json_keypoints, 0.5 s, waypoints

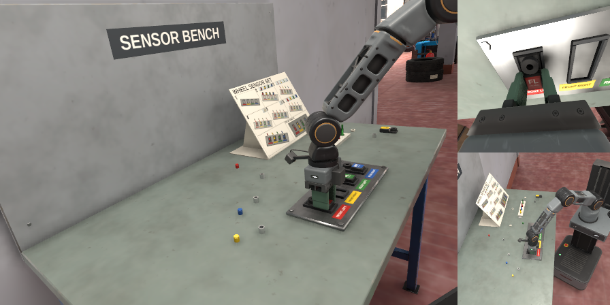R 513 -243 31, 0 0 -100, -90 -43 0, 29. Base. Camera 962 292 435, -34 -87 -34, -90 41 -13
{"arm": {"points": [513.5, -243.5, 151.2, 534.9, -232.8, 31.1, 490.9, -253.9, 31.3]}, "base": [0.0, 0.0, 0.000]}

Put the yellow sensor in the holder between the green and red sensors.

{"arm": {"points": [512.8, -243.2, 154.1, 541.7, -228.8, 33.9, 482.4, -257.1, 34.2]}}
